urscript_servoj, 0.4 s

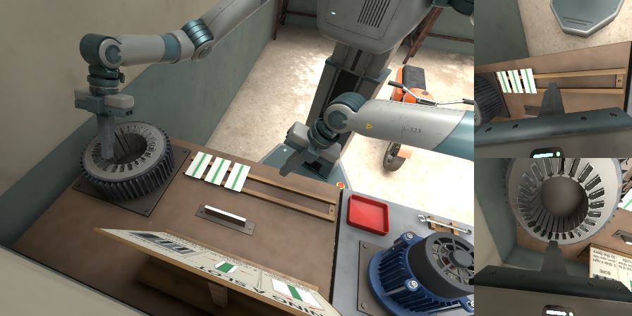R joints 52 22 -24 68 41 -83 -18, 841 -283 162, 43 20 -88, -52 85 -6, 0. L joints 82 38 -110 121 64 -55 113, 510 86 105, 13 -30 -95, -37 87 -33, 0. Torso joints 784. Base. Camera 919 258 670, -48 -42 -77, -68 73 2
servoj([0.9082, 0.3897, -0.4249, 1.1834, 0.7170, -1.4479, -0.3186]) # right
rq_move(255) # right
servoj([1.4392, 0.6651, -1.9112, 2.1079, 1.1167, -0.9578, 1.9736]) # left
rq_move(255) # left
set_torso([0.784])
set_base([0.000, 0.000, 0.0000])

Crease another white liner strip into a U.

servoj([0.7534, 0.5333, -0.4994, 1.6046, 0.8401, -1.4171, -0.7135]) # right
servoj([1.4394, 0.6649, -1.9112, 2.1072, 1.1175, -0.9577, 1.9730]) # left
set_base([0.000, 0.000, 0.0001])
